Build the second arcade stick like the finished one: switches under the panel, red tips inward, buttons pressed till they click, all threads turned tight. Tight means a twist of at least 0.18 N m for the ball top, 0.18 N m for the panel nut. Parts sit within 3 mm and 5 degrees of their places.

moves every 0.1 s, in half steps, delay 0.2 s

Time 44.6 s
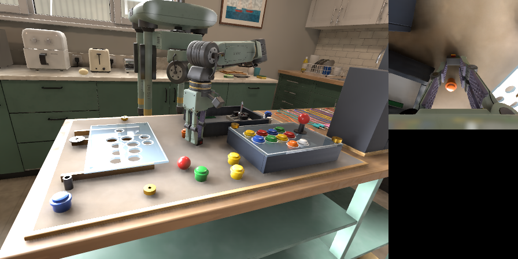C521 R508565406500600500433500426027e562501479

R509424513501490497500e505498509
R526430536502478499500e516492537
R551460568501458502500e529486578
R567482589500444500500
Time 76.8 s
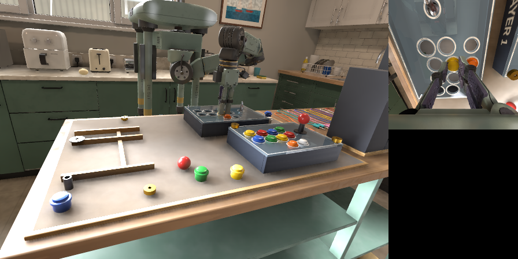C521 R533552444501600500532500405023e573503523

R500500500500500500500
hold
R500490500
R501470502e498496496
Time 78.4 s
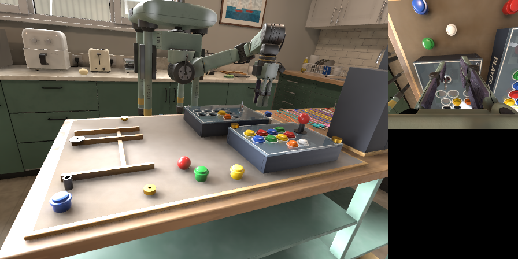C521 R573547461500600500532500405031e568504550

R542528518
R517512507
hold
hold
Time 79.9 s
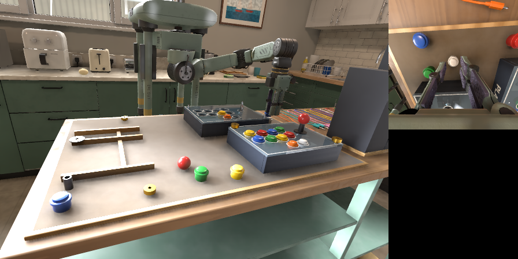C521 R588557467500600500532500405028e568511554

R498512501
hold
R500500500
hold
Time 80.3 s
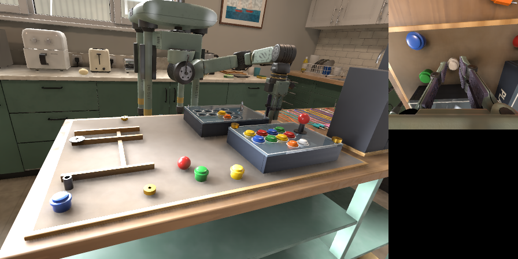C521 R588561467500600500532500405027e569513555

hold
hold
R500500500500500500482
hold
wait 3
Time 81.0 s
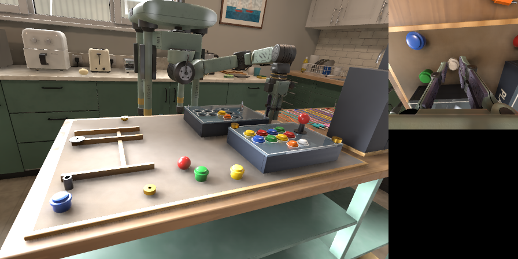C521 R588561467500600500532500405023e569513555

hold
hold
hold
R500488500
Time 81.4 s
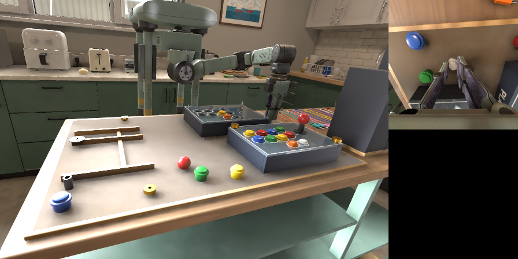C521 R588561467500600500532500405017e569513555

R500468500
R489450492
R467440477
R445438462
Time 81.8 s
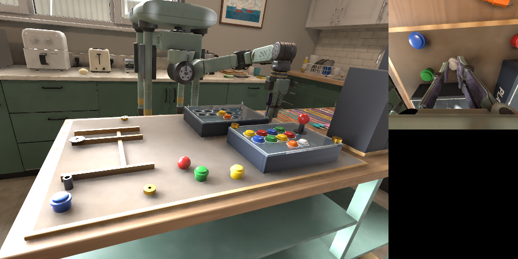C521 R588558467500600500532500405017e568511554

R427442451501500502500
R416460443
R408480436e510478442
R404494434
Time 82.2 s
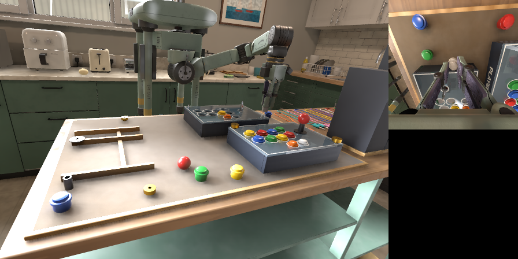C521 R577545460500600500532500405017e568502548

R405498435
R413498441
R430498452
R453498469
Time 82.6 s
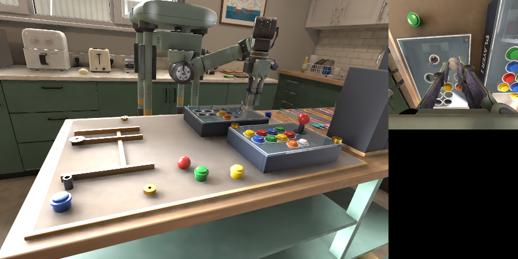C521 R556542446500600501532501405017e570496533

R481500485
R496500497
hold
hold
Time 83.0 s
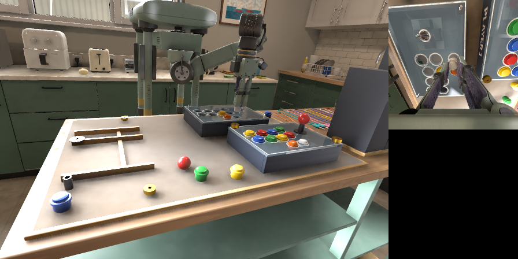C521 R546542438500600500532500405017e569493524

hold
hold
R503500501
hold
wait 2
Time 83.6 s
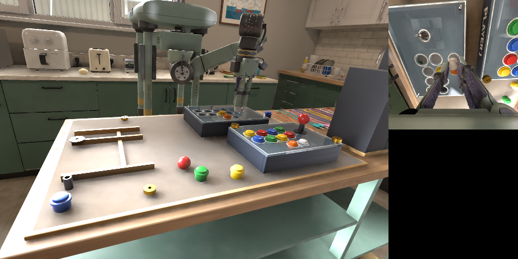C521 R546542438500600500532500405017e570493525

R500516500
R499532498499500498500
R499534498
R500528500
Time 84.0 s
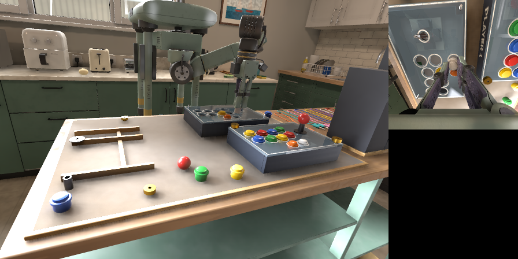C521 R546544438500600500532500405017e570494525

R500526500e509518500
R500528500
R500532500
R500532500
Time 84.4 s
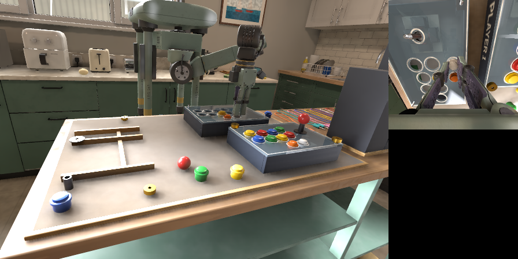C521 R546551438500600500532500405017e571497525

R500532500
R500530500
R500516500
R500502500
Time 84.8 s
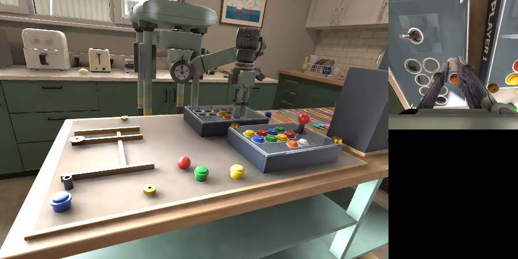C521 R546552438501600499532499405017e572498525

R500500500
hold
hold
R500500500501500502516
hold
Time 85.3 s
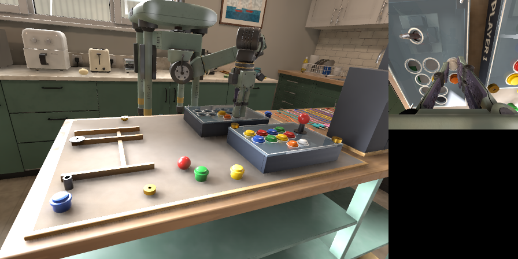C521 R546552438501600499532499405017e571498525

hold
hold
hold
hold
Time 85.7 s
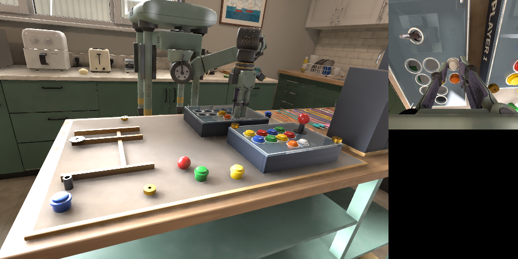C521 R546552438500600500531500405028e571498525

R500490500
R500470500
R511458517
R530458547
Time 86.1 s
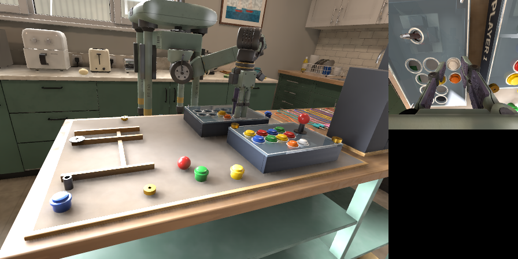C521 R546551438500600500531500405033e571497525

R548464572
R560472588e488518595
R563494593e486530595
R564520597e483542598
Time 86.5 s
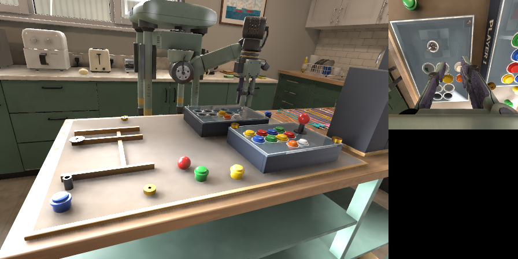C521 R553541450500600499532499405033e569497540

R563538593
R562548592e463520591
R552552579e459508579
R537552555
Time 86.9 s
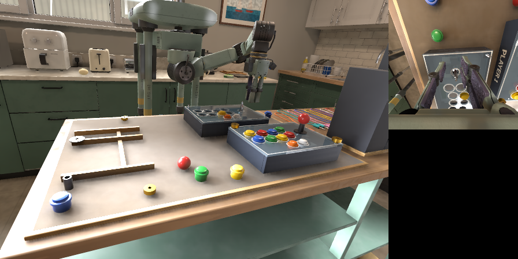C521 R567546470500600499532499405033e563505562

R522542531
R509520513
hold
hold
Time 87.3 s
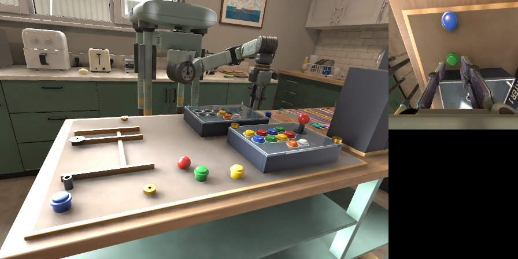C521 R574555481500600499531500405033e559508569

hold
R499512498
R496524497
R498526496
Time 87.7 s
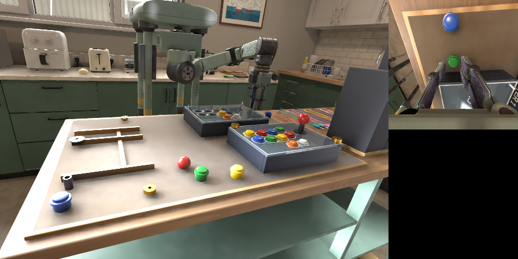C521 R574556481500600500531500405033e559508569

R499520498
R500512500
hold
hold
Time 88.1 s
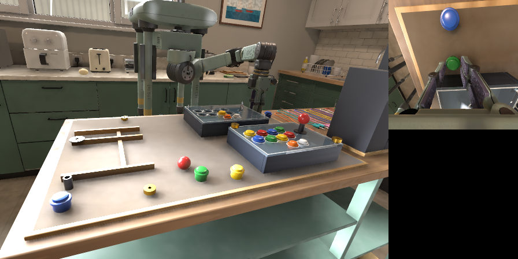C521 R574561481500600500532500405033e560510569

hold
R500500500502500499480
hold
R500500500500500500500
hold
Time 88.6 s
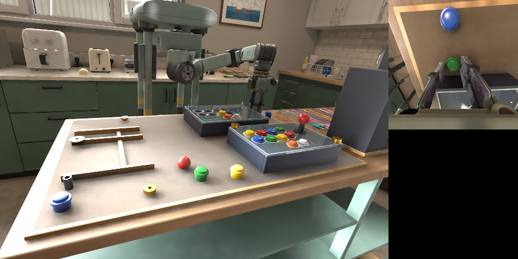C521 R574561481500600500532500405033e560510569

hold
hold
hold
hold
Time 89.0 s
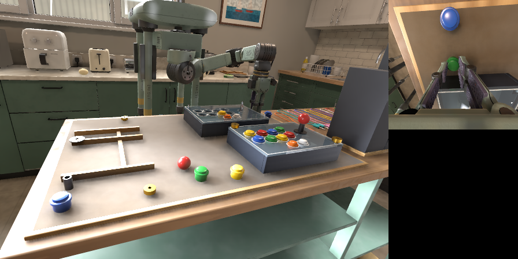C521 R574561481500600500532500405023e560510569

R500488500
R500468500
R496444497
R490424494
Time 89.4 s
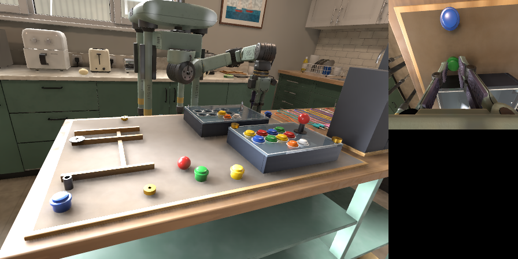C521 R574560481500600500532500405023e560510569

R468416483
R441424466
R420436455
R408448448e514462447
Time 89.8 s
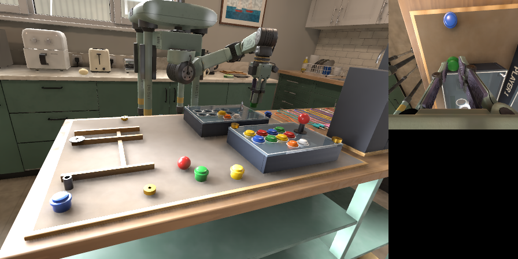C521 R571545479500600500532500405023e559501567

R405474447e529490436
R405508447e530496434
R418532454e519492444
R435544465e516500455
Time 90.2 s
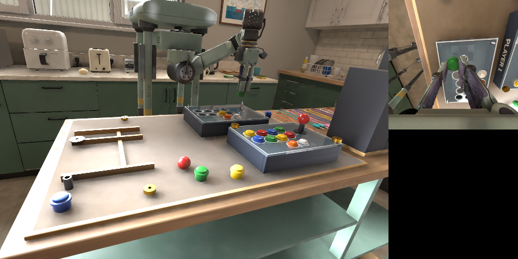C521 R552534468501600500532500405023e562493555

R458538477e518516467
R483520489e514516483
hold
hold
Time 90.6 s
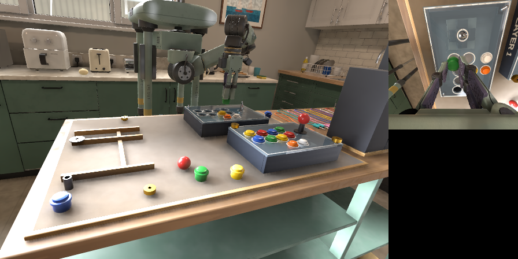C521 R537542460501600500532500405023e566494544

hold
R501514502
R501528502
R503532501
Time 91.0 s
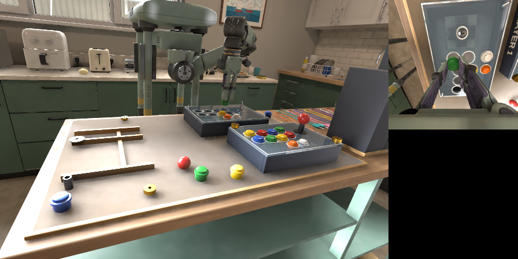C521 R537542460500600500532500405023e566494544

R502528499
R500526500
R500528500
R500530500
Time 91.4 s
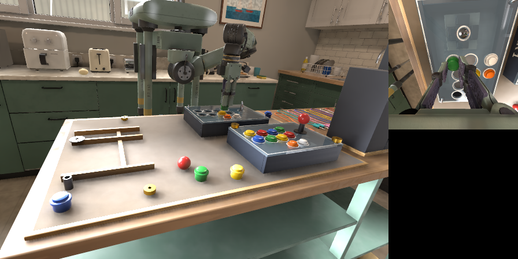C521 R537548460500600500532500405023e567496545

R500530500
R501532502
R501530502
R501516502
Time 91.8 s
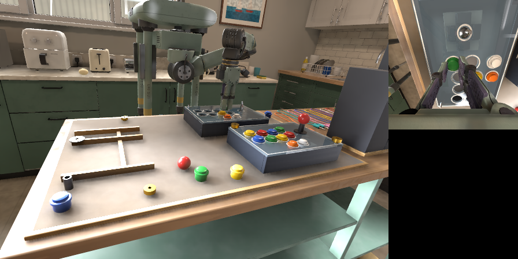C521 R537551460501600500532499405023e568497545

R501502502
R500500500
hold
R500498500
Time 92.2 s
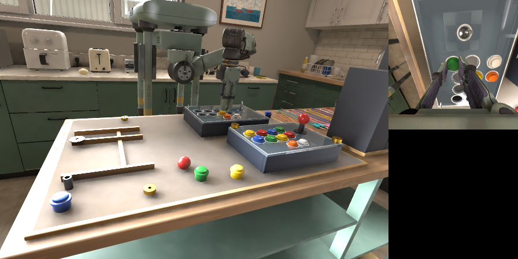C521 R537551460500600500532500405023e567497545

hold
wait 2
R500500500500500500510
R500500500500500500508
hold
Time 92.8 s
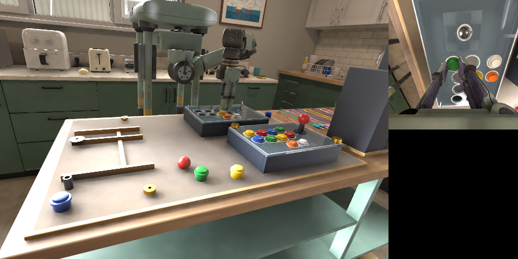C521 R537551460500600500532500405023e568497545

hold
R500490500
R500470500
R499468478e502488474
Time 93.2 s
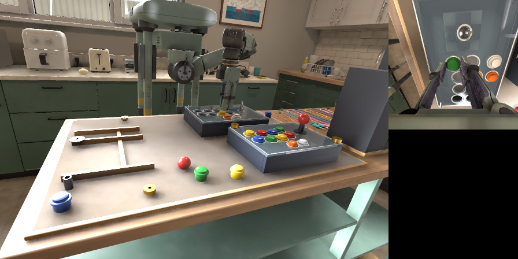C521 R537551460500600500531500405031e567497545

R499482439
R497496403e523504392
R498498387e524518373
R496500379500500500500e510508372
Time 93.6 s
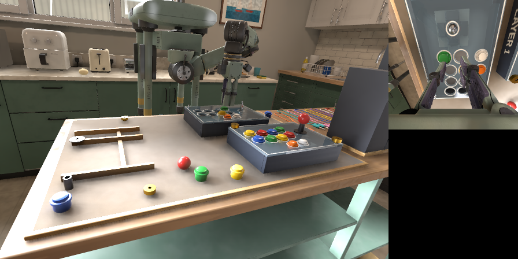C521 R537546448500600500532500405031e570495532

R495504375
R495504378
R496502377
R497504378
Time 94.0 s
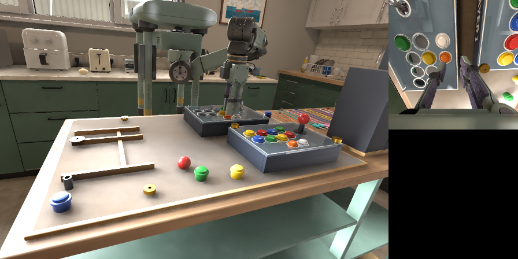C521 R536546425500600501532501405031e570496511

R496506377
R497512378
R498522380e457530396
R498530380
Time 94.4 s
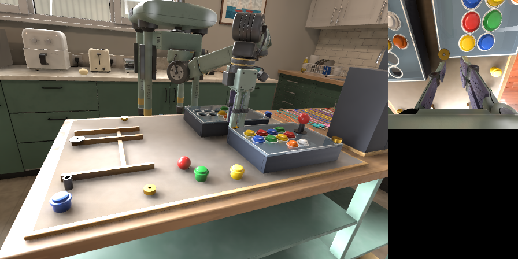C521 R535547398500600501532501405031e564496486

R496534377
R497532390
R496526413
R500516441e451510452
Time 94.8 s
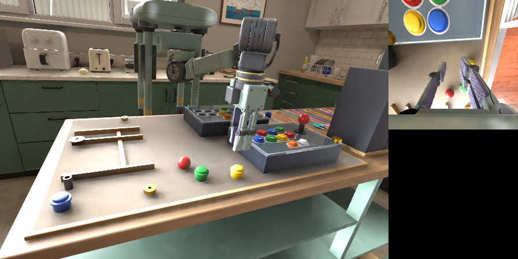C521 R535553372500600501531502405031e552503462

R502508474
hold
hold
hold
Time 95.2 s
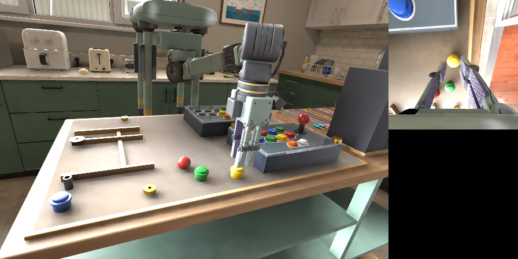C521 R534556362500600501532501405031e541506451

R499512498498500501503
R497524499
R497526499
R499520498
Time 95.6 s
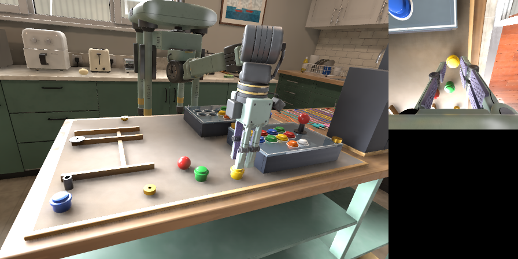C521 R534558362500600500531500405033e542506451

R500512500
hold
R500500500
hold
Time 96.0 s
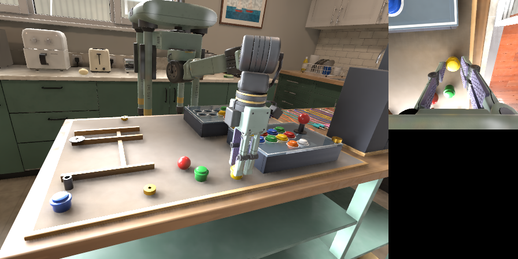C521 R534561362500600500532500405034e543508451

R498500501500500500479
hold
R500500500
hold
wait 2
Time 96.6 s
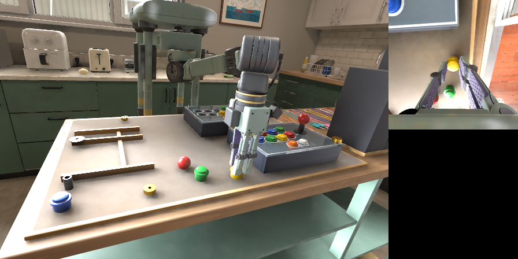C521 R534561362500600500532500405024e543508452

hold
hold
R500496500
R500478500
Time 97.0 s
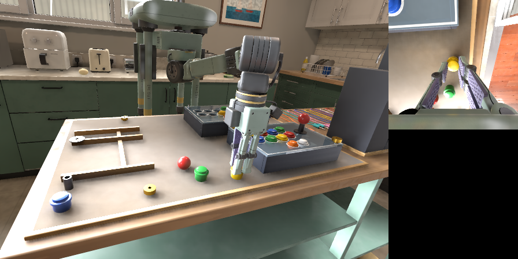C521 R534561362500600500532500405023e543508452

R498460505
R490458535500502500500
R482468567
R478472589503502501500
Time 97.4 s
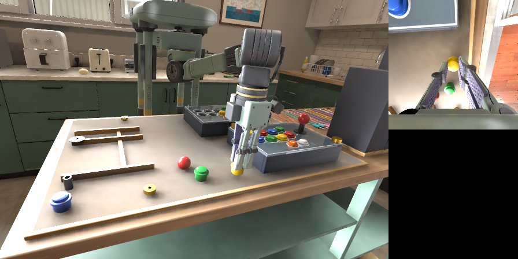C521 R534556363500600499531499405023e544504454

R473472601503504501500
R470472608
R472474607501502502500
R472478607504504503500e539490572
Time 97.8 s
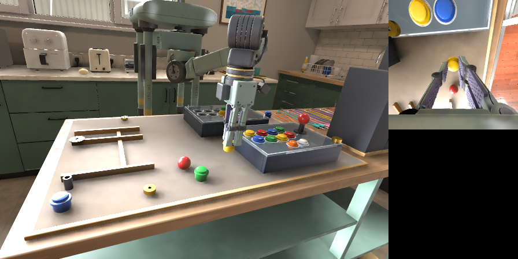C521 R528550383501600499529499404023e556496471

R471480605e540510565
R470482608503502501500e535506568
R472484607503504501500e528496571
R471488609
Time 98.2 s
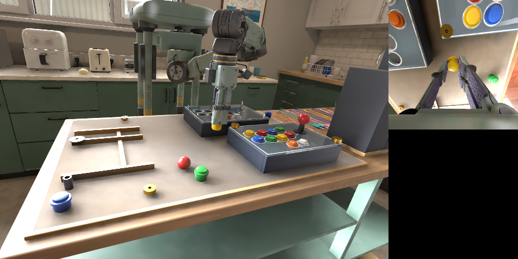C521 R522545403500600499527499404023e563495483

R469492610503504501500
R470494608
R471496605501502502500
R475498591501502502500e511508558
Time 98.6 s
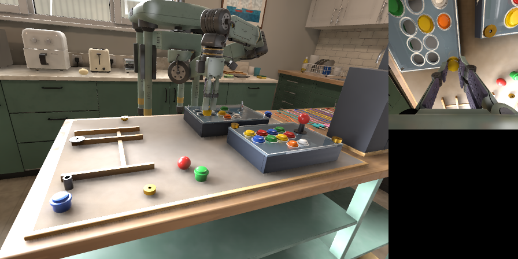C521 R516542426501600499525499403023e568493500

R481500570503502501500
R490500540
hold
hold
